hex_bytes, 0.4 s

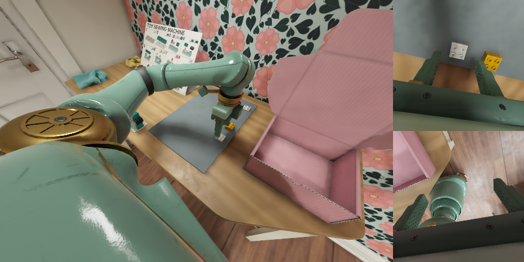R 412 194 -19, 0 100 0, 66 0 -75, 110. L 96 358 328, -1 100 0, 60 1 80, 58. Base. Head 49 49. Camera 424, 0 75 66, 100 0 0

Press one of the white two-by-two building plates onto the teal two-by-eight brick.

8008008008008008000007F67FA9AA7F37ED800888800800800800800
